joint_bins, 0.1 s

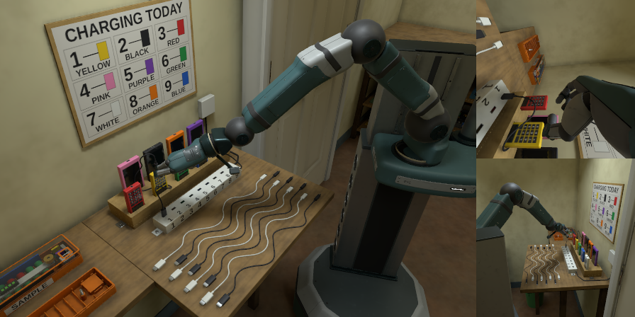R joints 67 40 93 -20 -46, 329 -683 158, -18 -70 -69, 83 -49 28, 15, tips 17 25 106, 17 69 108, 7 43 74. Torso joints 594. Base. Camera 1011 -327 749, -79 -18 -59, -22 98 0

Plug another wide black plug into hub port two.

127 129 126 134 150 41 128 128 128 128 128 128 128 128 128 128 128 128 128
